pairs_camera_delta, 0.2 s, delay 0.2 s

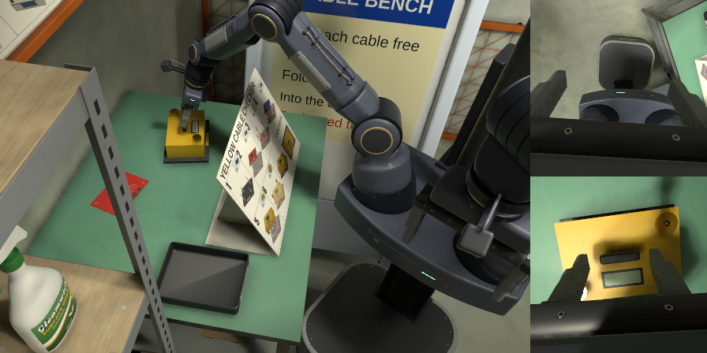R -238 -181 1330, -37 63 68, -3 -74 67, 64. L 234 104 561, -4 67 74, -75 -51 42, 110. Base. Camera 987, 4 -67 -74

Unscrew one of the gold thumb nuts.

R: position x=+10 y=-1 z=-18 rotation rx=-5.6 ry=+24.7 rz=+32.6 grip=-26 | L: position x=+0 y=+0 z=+0 | base forward=+0 left=+0 turn_left=+0.0
